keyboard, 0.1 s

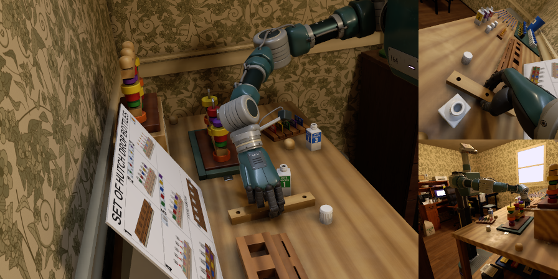R 87 555 728, 9 100 2, 22 0 -98, 26, tips 15 25 124, 24 66 126, 7 67 125, -10 40 65, -21 39 58. Base. Camera 572, -5 45 89, 100 10 0

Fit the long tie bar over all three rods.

> r1 x16 ring 0 0 -1
